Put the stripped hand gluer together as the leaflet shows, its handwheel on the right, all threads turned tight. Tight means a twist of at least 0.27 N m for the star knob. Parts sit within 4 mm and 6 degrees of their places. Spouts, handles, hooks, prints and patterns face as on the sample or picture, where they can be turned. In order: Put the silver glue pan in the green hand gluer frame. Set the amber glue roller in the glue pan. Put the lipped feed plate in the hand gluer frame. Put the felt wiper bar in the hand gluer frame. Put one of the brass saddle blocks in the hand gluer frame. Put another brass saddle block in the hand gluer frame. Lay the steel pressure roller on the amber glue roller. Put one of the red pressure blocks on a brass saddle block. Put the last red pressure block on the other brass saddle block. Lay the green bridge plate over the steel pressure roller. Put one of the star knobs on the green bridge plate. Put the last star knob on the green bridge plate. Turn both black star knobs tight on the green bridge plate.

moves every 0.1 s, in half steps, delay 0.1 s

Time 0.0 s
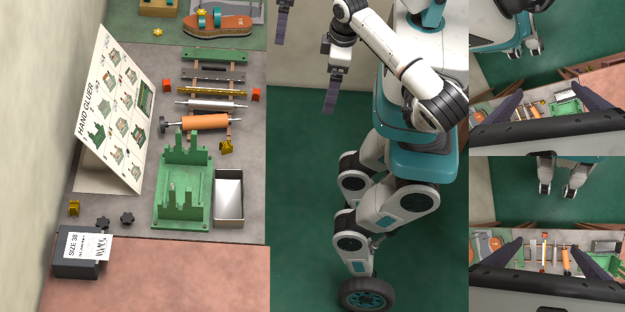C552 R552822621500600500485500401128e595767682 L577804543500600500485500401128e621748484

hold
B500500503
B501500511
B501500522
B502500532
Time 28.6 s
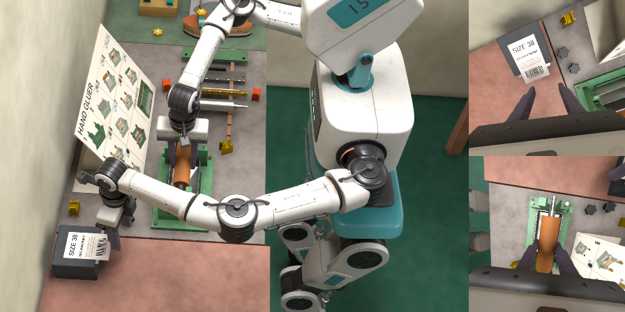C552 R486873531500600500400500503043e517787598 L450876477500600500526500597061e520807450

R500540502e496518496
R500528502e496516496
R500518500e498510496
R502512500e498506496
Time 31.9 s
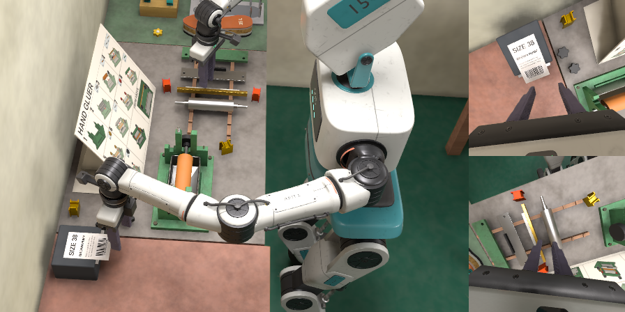C552 R501878621500600500460500408026e560798668 L450876477500600500526500597061e520807450

R516544610502458498500
R516544606500460500500
R512534584500468500500
R507522555502478500500
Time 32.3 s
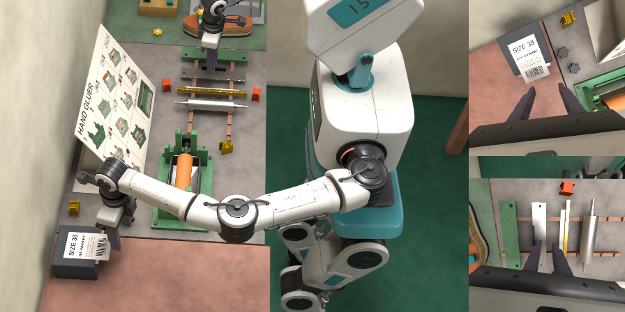C552 R504887642500600499487499401026e570803673 L450876477500600500526500597061e520807450

R504510524502488500500
R501502506
hold
hold
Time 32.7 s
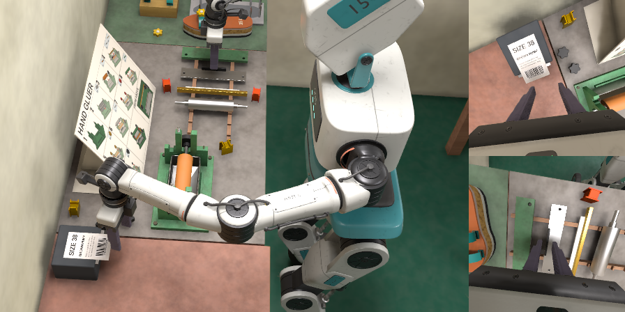C552 R505890650500600500497500400026e574804673 L450876477500600500526500597061e520807450

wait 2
R498498498
hold
R498500500
hold
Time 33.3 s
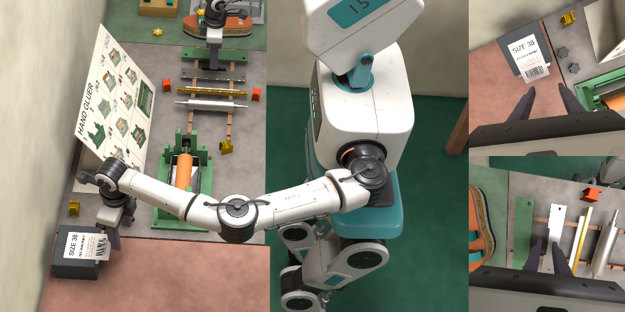C552 R505890650500600500497500400026e573804673 L450876477500600500526500597061e520807450

hold
R502516500e496496498
R502532500e492496497
R500530500
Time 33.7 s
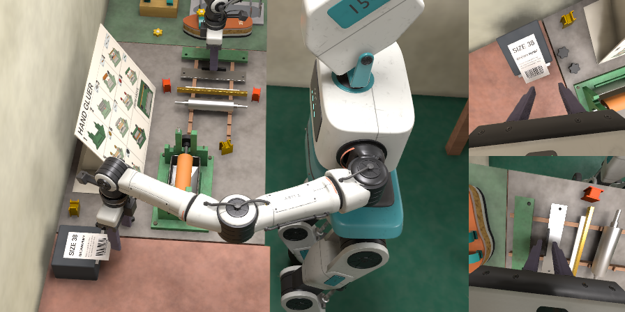C552 R505892650501600500497500400026e573804673 L450876477500600500526500597061e520807450

R500522500
R500512500
hold
hold
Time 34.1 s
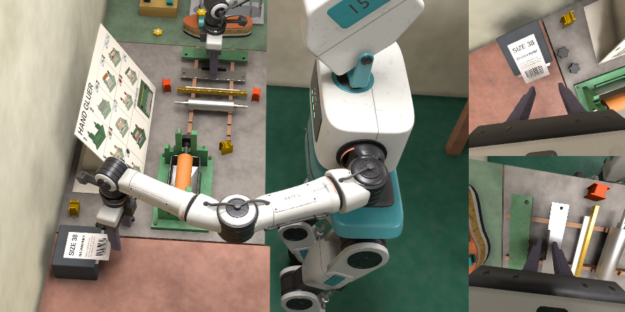C552 R505896650500600500497500400026e571804673 L450876477500600500526500597061e520807450

R500500500500500500474
hold
hold
hold
hold
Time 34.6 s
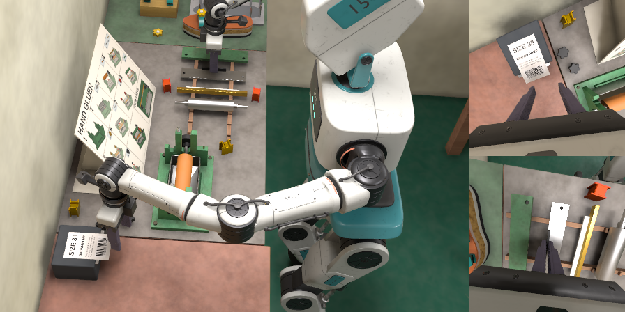C552 R505896650500600500497500400005e571804673 L450876477500600500526500597061e520807450

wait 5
R502500502
hold
hold
hold
R500482500
R501460494500502500500
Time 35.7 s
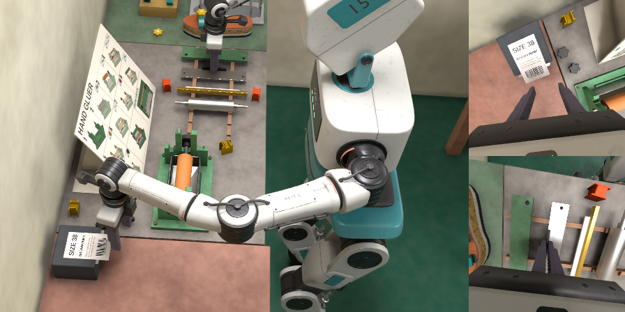C552 R505896650500600500497500400005e572804673 L450876477500600500526500597061e520807450

R499436472500510500500
R499420444500520500500
R500432414500532500500
R500454392500540500500
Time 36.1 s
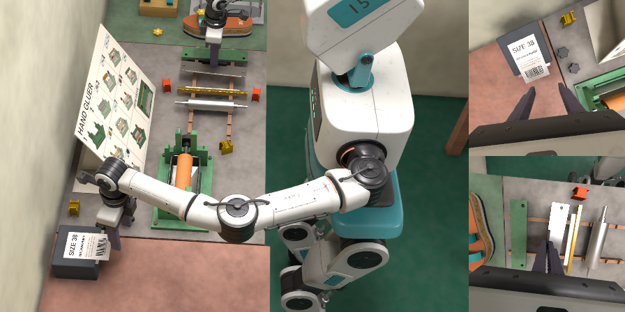C552 R505883644500600500489500401005e573802673 L450876477500600500526500597061e520807450

R501466386500542500500e438468474
R503466384498544500500e435462468
R501464384498544500500e433464463
R501466384498544500500e430464455
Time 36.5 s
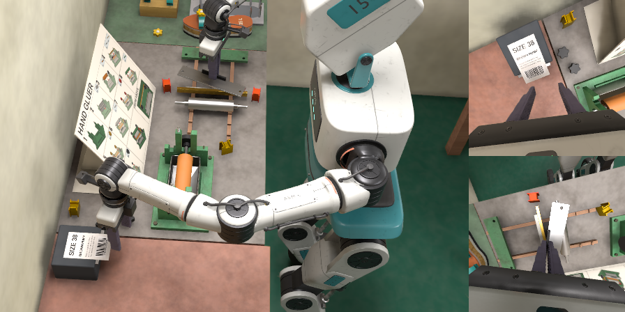C552 R505874619500600501458501409005e560796668 L450876477500600500526500597061e520807450

R501466384498544500500e429460445
R501464384498544500500
R501464386498544500500
R501466386498544502500
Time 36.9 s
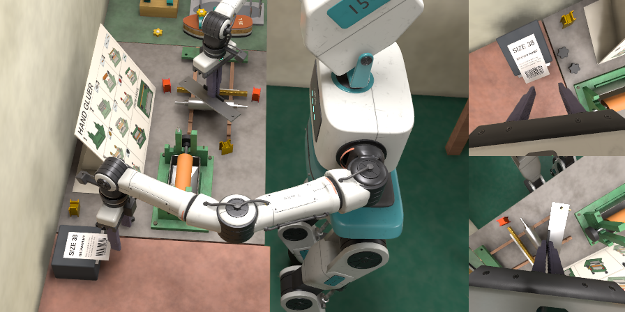C552 R505866590501600501427501431005e540785651 L450876477500600500526500597061e520807450

R501466386498544502500e444462414
R499466383498546500500e451460407
R499474381498546500500e455468401
R501486382498544502500e462476398
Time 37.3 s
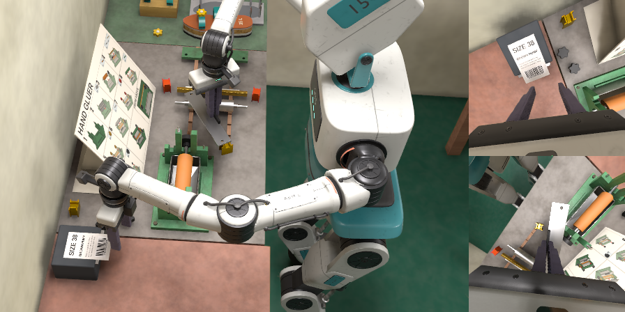C552 R505859567501600501410501456005e530779636 L450876477500600500526500597061e520807450

R501494382498544502500e468482392
R501496384498544502500
R499498401498538502500
R501500426498530502500
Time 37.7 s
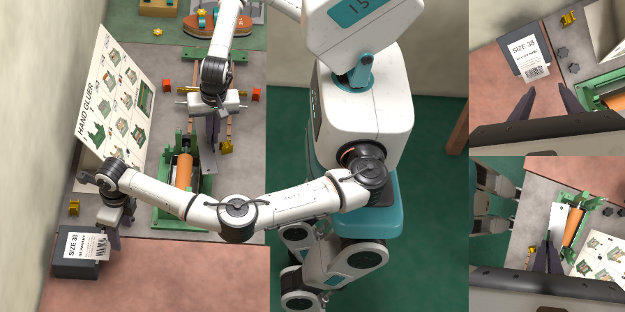C552 R505857540501600501401501489005e522774611 L450876477500600500526500597061e520807450

R500504460500516500500
R499508488500504500500
hold
R500502504
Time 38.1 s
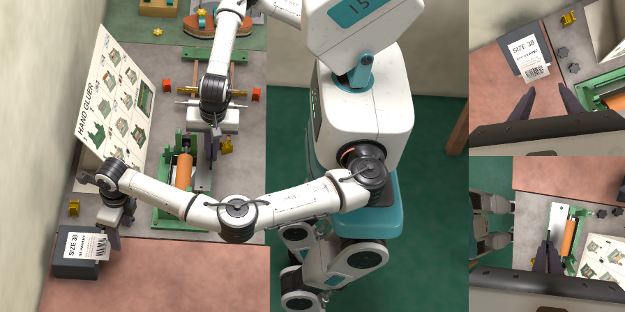C552 R505858530501600501400500503005e521775601 L450876477500600500526500597061e520807450

hold
hold
R496522500
R496548500
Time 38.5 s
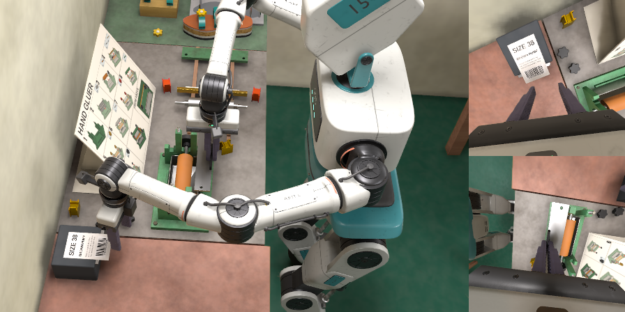C552 R505859530500600500400500503005e521775602 L450876477500600500526500597061e520807450

R496562500
R496560500
R498544500
R500524500
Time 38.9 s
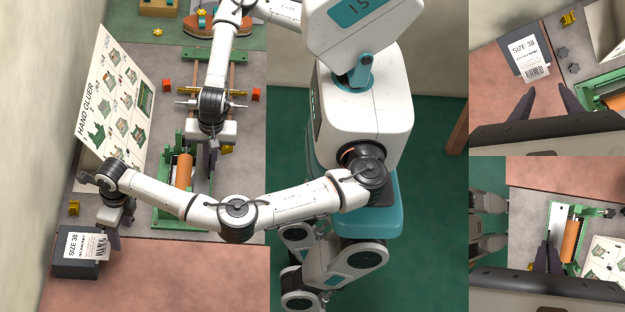C552 R504871530501600501400501503005e518781600 L450876477500600500526500597061e520807450

R500516500
R500516500
R500514500
R500512502e500498496
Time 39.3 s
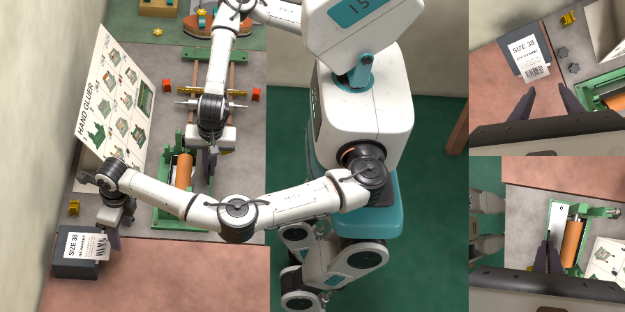C552 R504876530500600500400500503005e518784599 L450876477500600500526500597061e520807450

hold
R500502500
hold
hold
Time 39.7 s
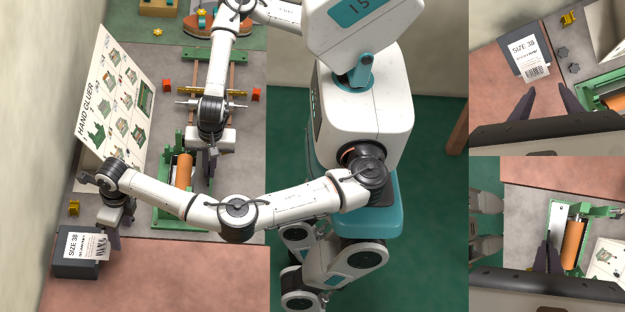C552 R504878530500600500400500503005e518784599 L450876477500600500526500597061e520807450

R500500502502500500513
hold
hold
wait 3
R502496500
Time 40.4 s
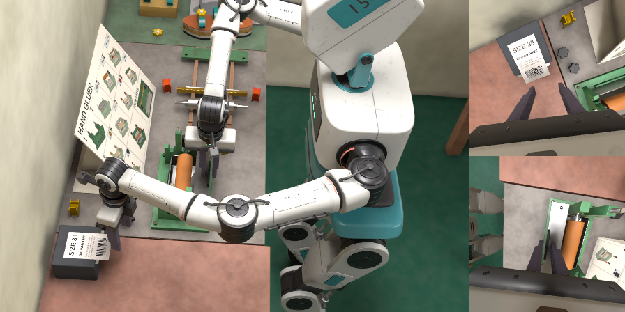C552 R504878530500600500400500503018e518784599 L450876477500600500526500597061e520807450

R502476502
R499456510500496500510
R498456546500478500500
R500468588500458500500
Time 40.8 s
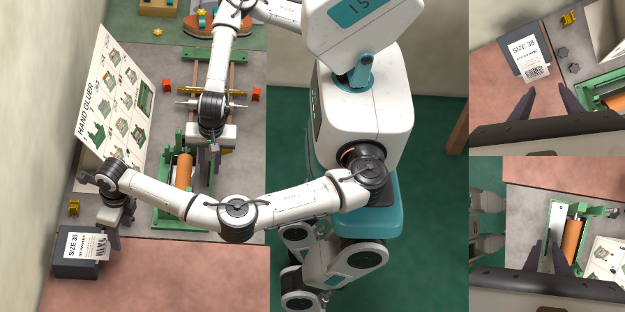C552 R504873531500600500400500502028e519781601 L450876477500600500526500597061e520807450

R499488610500448500500
R499506616500444498500
R499518618500442498500e534516606
R499522618502444500500
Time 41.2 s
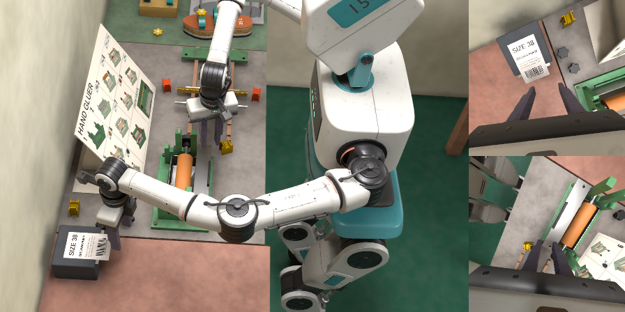C552 R504869554500600500406500465028e523781624 L450876477500600500526500597061e520807450

R501524617502444500500
R501528617502444498500
R499530616502444498500
R499528616502444500500e565524575
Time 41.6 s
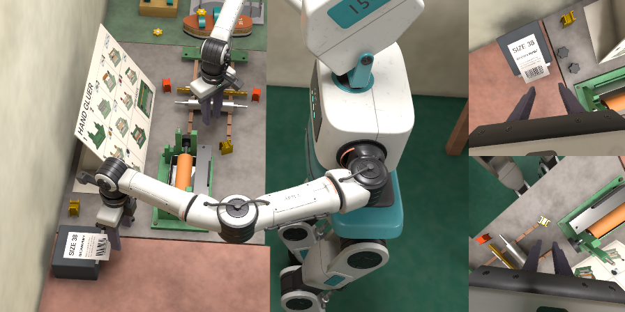C552 R504875580500600500430499429028e534787646 L450876477500600500526500597061e520807450

R499526616502444500500
R499528616502444500500
R499534614502444500500
R498538606502448500500
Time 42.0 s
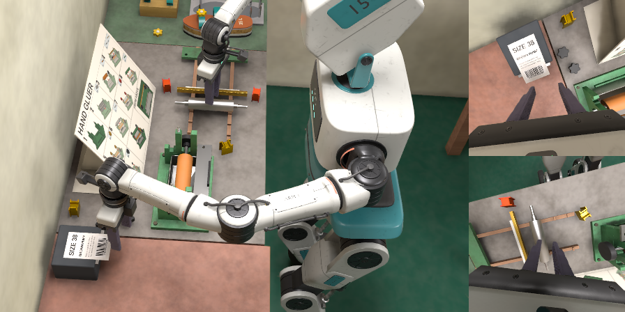C552 R504881606500600500466499406028e550794662 L450876477500600500526500597061e520807450

R498538580502460500500
R499532548502476500500
R498518522502488500500
R499506506
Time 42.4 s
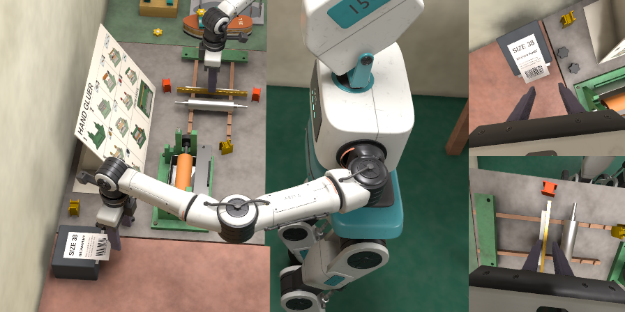C552 R504889624500600500495500400028e561800669 L450876477500600500526500597061e520807450

hold
hold
R500514498
R500528500
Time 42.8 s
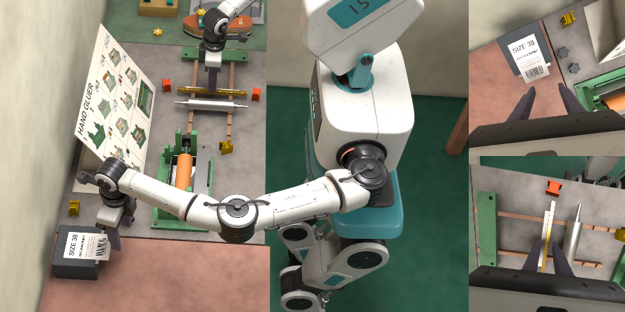C552 R504890625500600500497500400028e561800669 L450876477500600500526500597061e520807450

R500528500
R500520498
hold
R500502500
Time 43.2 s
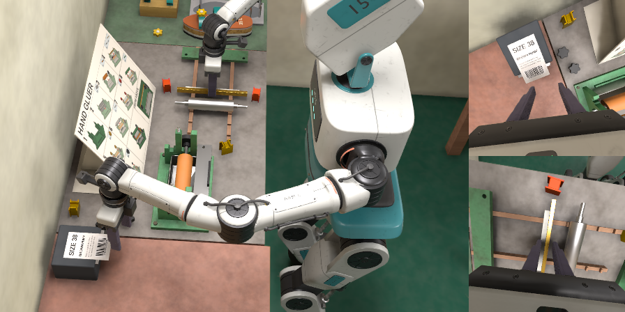C552 R504896625500600500497500400028e559801668 L450876477500600500526500597061e520807450

hold
R500500500500500500472
hold
hold
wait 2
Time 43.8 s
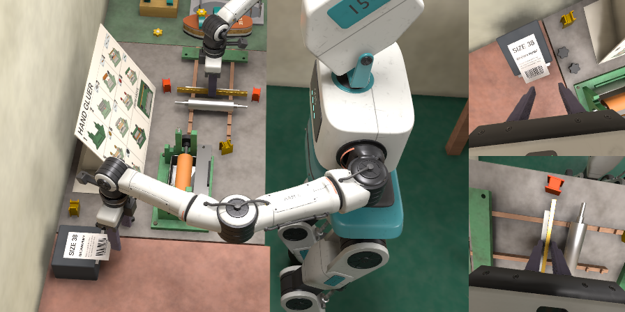C552 R504896625500600500497500400009e559801668 L450876477500600500526500597061e520807450

hold
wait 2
R500482500
R498460496
R492432475500510500500
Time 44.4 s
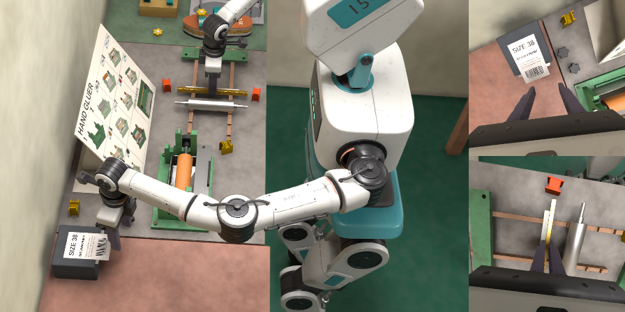C552 R504895625500600500497500400009e560801668 L450876477500600500526500597061e520807450

R485414450500524500500
R475422423500538500500
R471440403500546500500
R470450395500548500500
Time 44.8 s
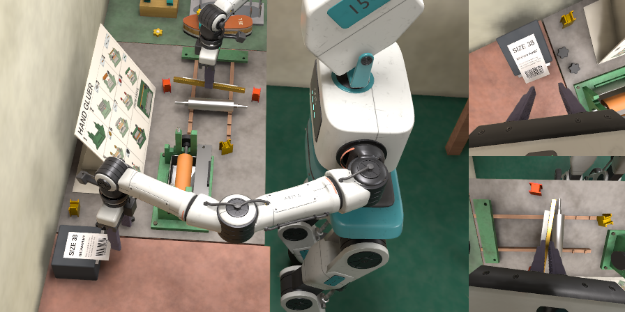C552 R501879615500600500480500402009e554796665 L450876477500600500526500597061e520807450

R470450395498550500500
R470450395498552500500e435460427
R468450396500550502500e441456422
R468450396500550502500
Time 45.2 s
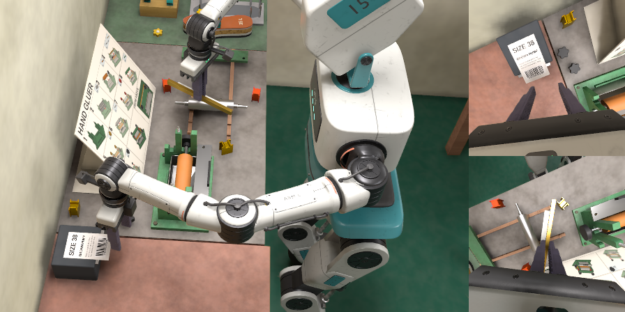C552 R493866588501600501440501420009e534785646 L450876477500600500526500597061e520807450

R468450394498550502500
R468450394498550502500
R468454394500552502500
R468466392500552500500e470478395
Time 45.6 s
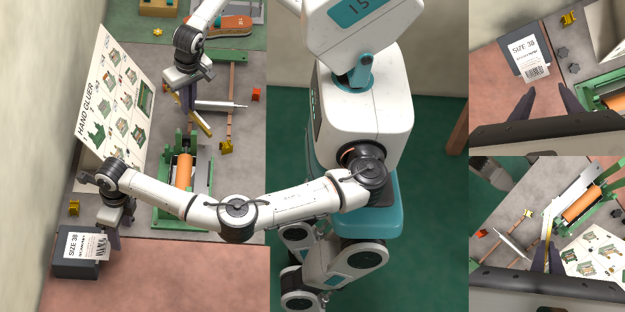C552 R487857567500600500417500444009e526781630 L450876477500600500526500597061e520807450

R467478388498554502500e474486389
R465486386500554502500e481498384
R468496392500552502500e487508384
R477522421500538502500e492518417
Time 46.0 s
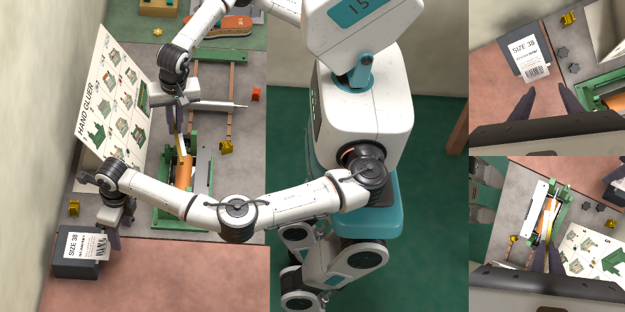C552 R479851543501600501401501483009e520778605 L450876477500600500526500597061e520807450

R484542456498522502500
R492536483
R496518498
R500506502
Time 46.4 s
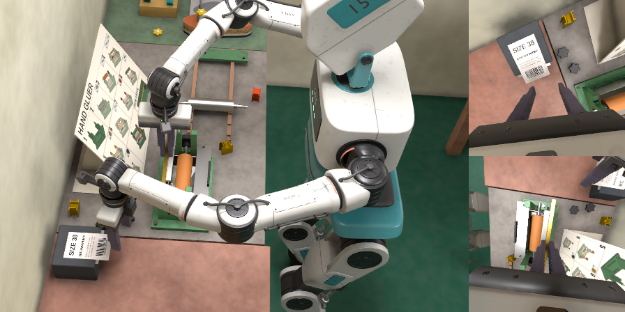C552 R476857531501600500400501503009e518782592 L450876477500600500526500597061e520807450

hold
hold
hold
R500504502
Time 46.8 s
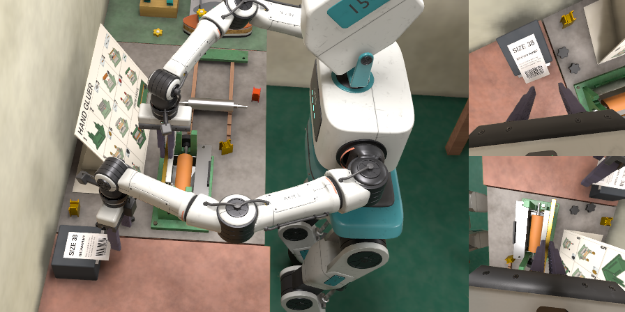C552 R476858531500600500400500503009e518783592 L450876477500600500526500597061e520807450

R502510502
R502514500
R500512500
R500506500
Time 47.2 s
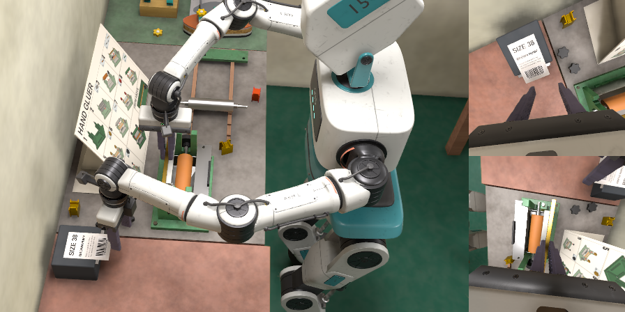C552 R476861531500600500400500503009e518784593 L450876477500600500526500597061e520807450

hold
hold
R502524500
R502550500
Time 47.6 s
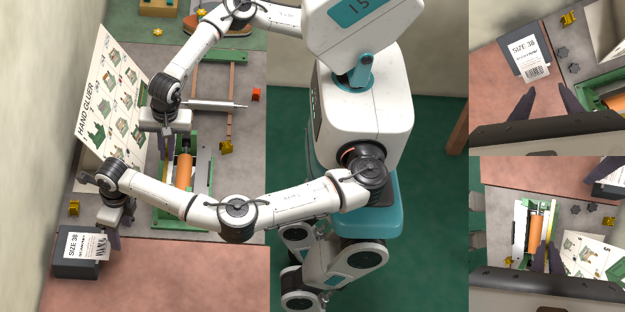C552 R476862531500600500400500503009e518784592 L450876477500600500526500597061e520807450

R500564500
R500564500
R500548498
R500530500
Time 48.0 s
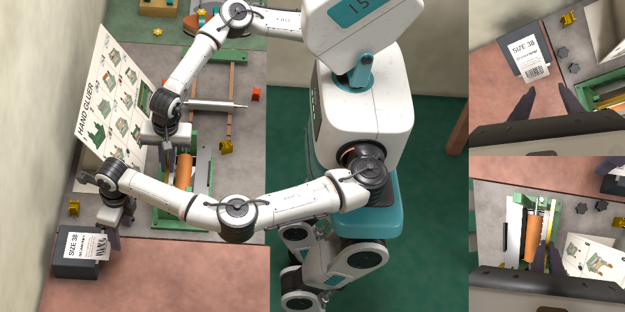C552 R476877531500600500400500503009e516792592 L450876477500600500526500597061e520807450

R502522500
R502520500
R500512500
hold
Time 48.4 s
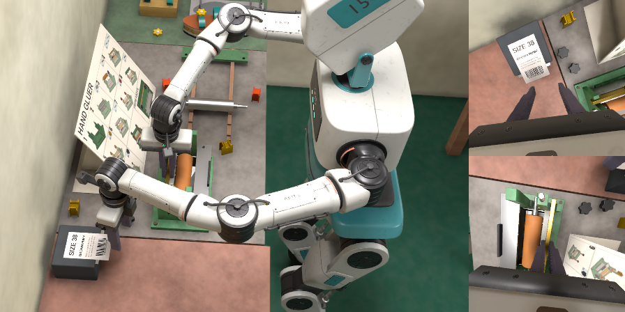C552 R476881531500600500400500503009e516794592 L450876477500600500526500597061e520807450

hold
R500502500500500500510
R500502500500500500509
hold
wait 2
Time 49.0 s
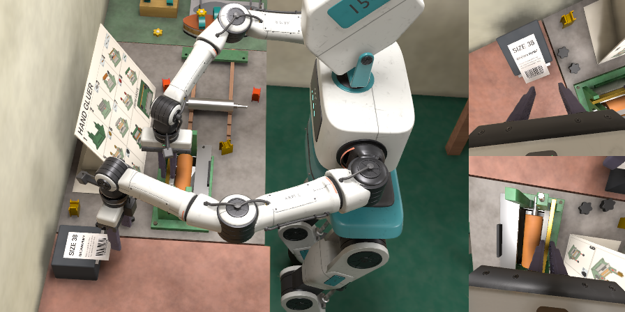C552 R476882531500600500400500503019e515795592 L450876477500600500526500597061e520807450

hold
R500488500
R502464502
R523450508500512500526
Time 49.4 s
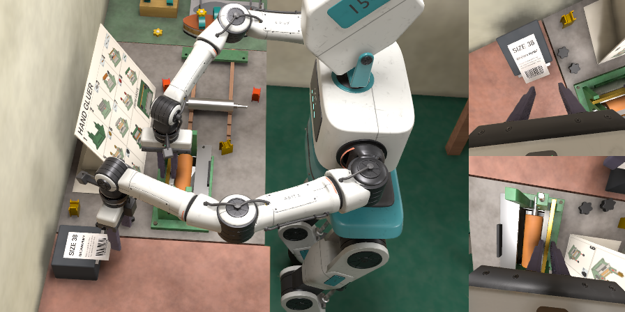C552 R476881531500600500400500503018e516794592 L450876477500600500526500597061e520807450

R559454516500532500500e512440537
R586468528500550500500e517434550 L489500511501500506500
R597484539500560500500 L469500527504500516500
R597498554500564498500 L445502547507500529500
